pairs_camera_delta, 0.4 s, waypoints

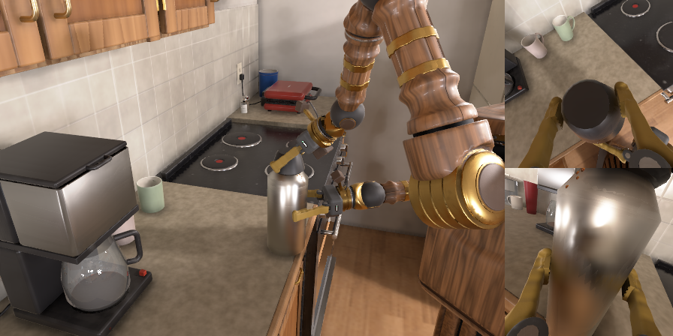R 107 96 1025, -99 12 -3, -8 -42 90, 99. L 86 -21 971, -55 46 70, 61 -35 71, 73. Camera 657, -1 -90 -43

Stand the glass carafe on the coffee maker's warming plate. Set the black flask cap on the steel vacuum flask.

R: position x=-1 y=-2 z=+1 rotation rx=+0.3 ry=-5.2 rz=-2.6 grip=-10 | L: position x=+0 y=+3 z=+2 rotation rx=-0.1 ry=+0.4 rz=-0.5 grip=-10
